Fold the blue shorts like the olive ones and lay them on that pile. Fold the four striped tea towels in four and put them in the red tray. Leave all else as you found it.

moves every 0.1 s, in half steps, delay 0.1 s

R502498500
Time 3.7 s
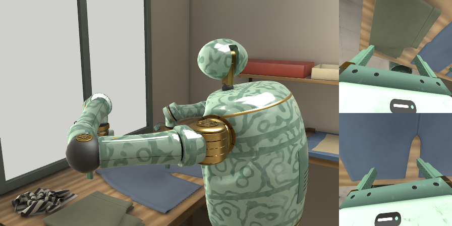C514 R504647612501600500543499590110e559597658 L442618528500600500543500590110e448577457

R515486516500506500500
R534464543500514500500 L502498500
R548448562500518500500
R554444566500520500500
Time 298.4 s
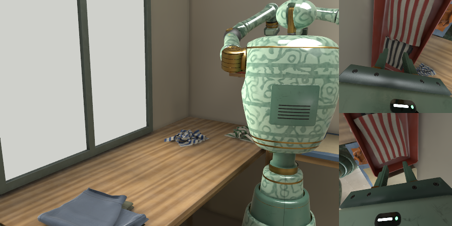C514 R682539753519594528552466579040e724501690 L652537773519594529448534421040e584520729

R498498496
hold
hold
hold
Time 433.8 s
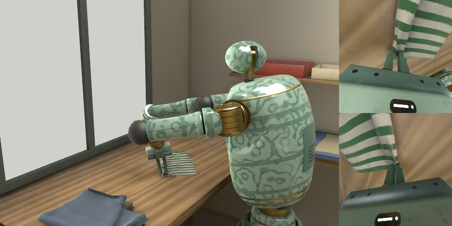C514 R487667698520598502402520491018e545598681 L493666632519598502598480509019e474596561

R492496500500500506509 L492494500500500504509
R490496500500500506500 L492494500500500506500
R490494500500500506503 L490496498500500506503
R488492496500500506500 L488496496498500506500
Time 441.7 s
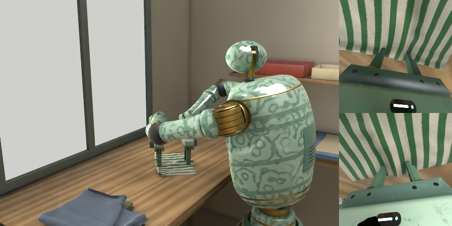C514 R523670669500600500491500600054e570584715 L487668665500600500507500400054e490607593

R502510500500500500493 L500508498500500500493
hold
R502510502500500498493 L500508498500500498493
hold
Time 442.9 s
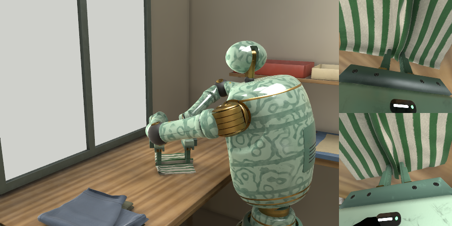C514 R523670669500600500491500600017e570584715 L487668665500600500507500400018e490607592

hold
hold
R502510500500500498492 L500508500500500498491
R502510500500500498492 L500508500500500498491
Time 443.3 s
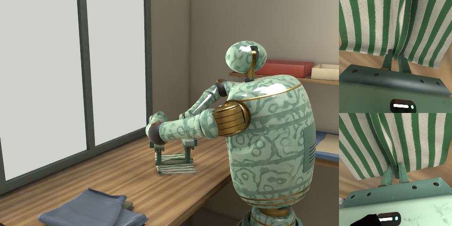C514 R523670669499600500491500600010e570584715 L487668665500600500507500400012e490607593

L498508500500500500494
L500508500500500500494
L500508500500500500495
L500508500500500500495
L500508500500500500495
hold
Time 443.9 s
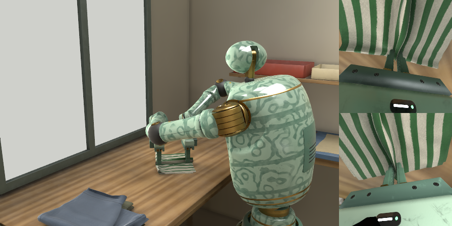C514 R523670669500600500491500600009e570584715 L487668665500600500507500400010e490607592

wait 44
R502506500 L498506500
R502504500 L498504500
R502502502500500498495 L498500500
R502498502 L500498500
R502496500 L498498500
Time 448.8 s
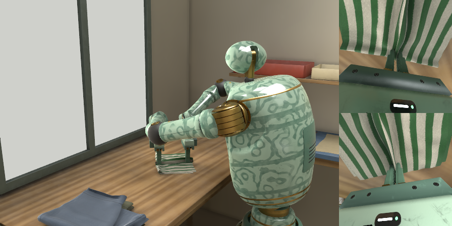C514 R523670669500600500491500600004e570584715 L487668665500600500507500400006e490607592

R502494500 L498496500
R502488500 L498490498
R502484500 L500484498
R500482498 L500480500500500500490
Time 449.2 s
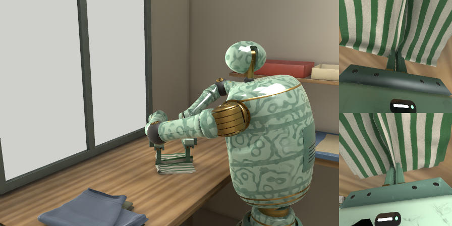C514 R523668669501600500491500600004e570583715 L487667665500600500507500400004e489606592

R500482498 L500482500
L500490500
R502496500
hold
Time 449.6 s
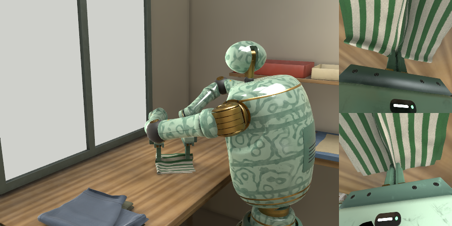C514 R523665669501600500491500600004e571581715 L487664665500600500507500400004e488605592

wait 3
R502480500 L500480498500498500500
R500462500500498500500 L500460498500496500500
R500452498 L500450498500494500500
R502454498500496500500 L502452500500494500500
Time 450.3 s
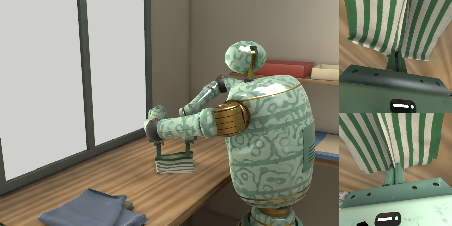C514 R523661669500600500490500600004e571578715 L487660665500600500508500400004e488603592

R502452500 L500452500
R502452500500496500500 L500452500498496500500
R504448500500496500500 L504446496498494500500
R506444500500494500500 L506442492500492500500
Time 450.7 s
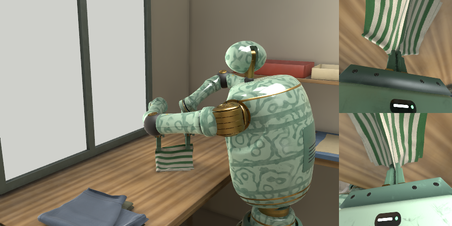C514 R523651669500600500488500599004e573572716 L487650665500600500512500401004e486597592

R508440500500492498500 L508440490500492500500
R508440498500492498500 L510440490500492500500
R508442500500494500500 L510442490500494500500
R508440500500494500500 L508440490500494500500
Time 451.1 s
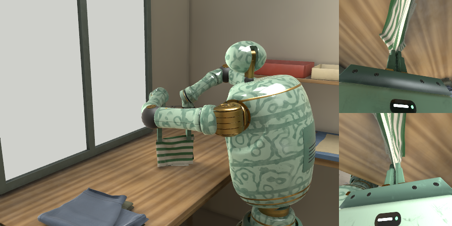C514 R524639669500600500483500599004e576564716 L489637663500600500517500401004e484589591

R508440498500492500500 L508440490500492500500
R508444498502492498500 L508444492498492500500
R506466500 L506464494
R502488500
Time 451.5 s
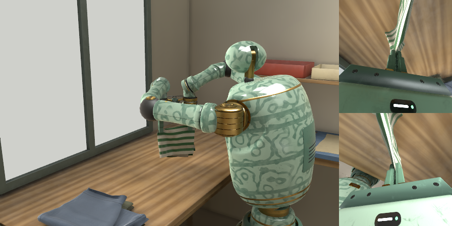C514 R525627669500600500478500597004e579557715 L490625661500600500522500402004e483580589

hold
hold
hold
hold
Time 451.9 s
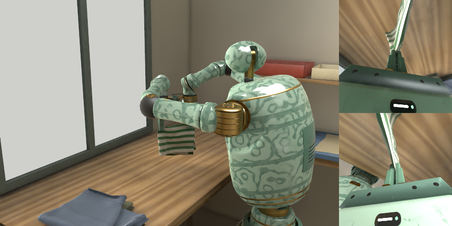C514 R525625669501600500477500597004e579556715 L491624661500600500522500403004e483579589

R502496500 L500496500
R502484498500500502500e506486498 L500484498e504486498
R504470498e510470494 L502470498e510470496
R504458498e512460490 L502456498502500502500e516456495
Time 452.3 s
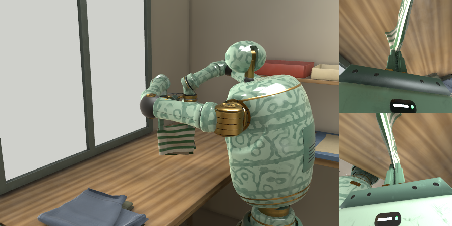C514 R525624669500600500477500597004e580555715 L491623661501600500522499403004e483578589

R504450498e512454488 L502450498e518450495
R502448500e512454488 L500448498e518450497
R502454500e510458490 L500454498e518456499
R500456500e510458490 L500454500e518456499
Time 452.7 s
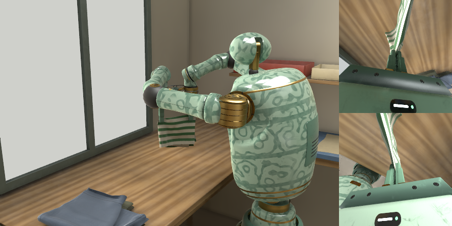C514 R526614669500600500477500597004e582545713 L491612661500600500522500403004e487567589

R502458500e508460490 L500456500e518458499
R502462498e508464492 L500462498e518462499
R502458500e508460490 L500458500e518460499
R500458500e508460490 L500458500e518462499
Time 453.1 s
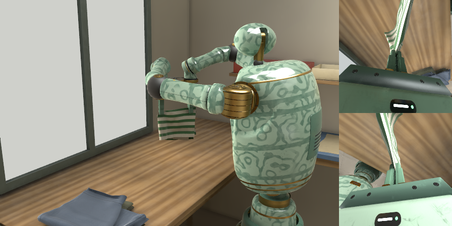C514 R526605669500600500477500597004e584537710 L491603661500600500522500403004e491558589

R502456500e508460490 L500456500e518460501
R502458500e508460492 L500460500e516460501
R500464500e506466492 L500464498e514466502
R500464500e504468492 L500464498e514468502
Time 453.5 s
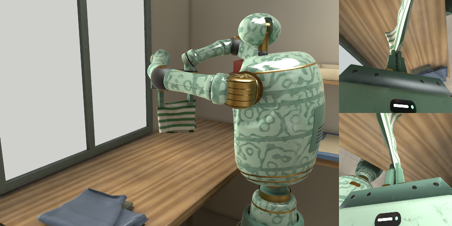C514 R526596669500600500478500597004e585528708 L491594661500600500522500403004e494550589

R500462500e504466492 L498464500e516466501
R502462498e506464492 L500462500e518466503
R502466500e504466492 L500464500e518468503
R500474500e502472494 L500474500e516474503
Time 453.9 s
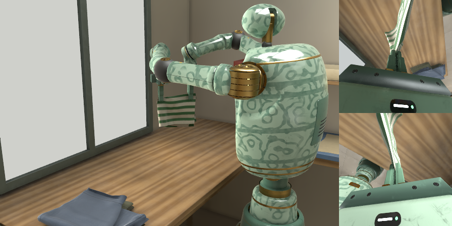C514 R526588669500600500477500597004e586521707 L491587661500600500522500403004e498543589

R500488500 L500490500500498500500e508490504
hold
R500500500
hold
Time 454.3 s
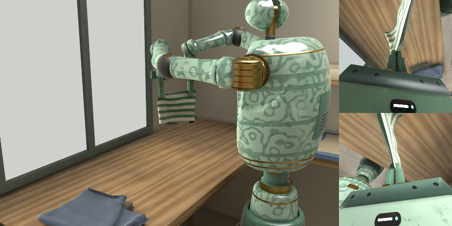C514 R526586669500600500477500597004e587518706 L491584661500600500523500403004e500540590

hold
hold
R502492498500498500500 L502494496
R506466492504492502500 L507466482504494502500
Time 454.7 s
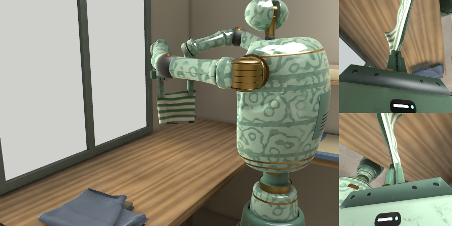C514 R526585669500600500477500597004e587518706 L491584661500600500523500403004e500540590

R511436484510486504500 L515434467510486504500
R515418477512484506500 L523416457512482506500
R517418477512484504500 L523418457512482506500
R515420479512482504500 L521418461510484506500
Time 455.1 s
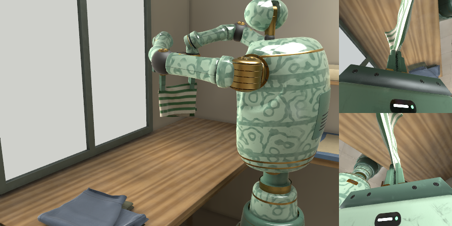C514 R527574666497600505470494595004e588510704 L493573655497600506531507405004e494534581

R513420480514482506500 L521418461510484504500
R513418480514482506500 L521416457512482504500
R513418478512484506500 L522414455512482506500
R513418478512484506500 L523414457512482506500
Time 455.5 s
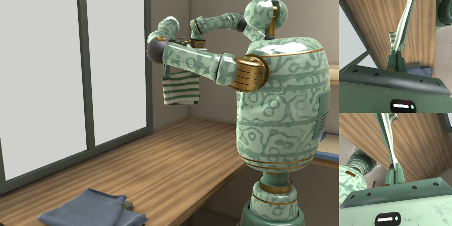C514 R530557662492599514458484589004e591499699 L497556647492599514541516410004e491522570

R513420482512482504500 L521418459512482506500
R513418482512482504500 L519418459512482506500
R513424480512484506500 L519422461510484506500
R510452486508490504500 L513448474506490504500
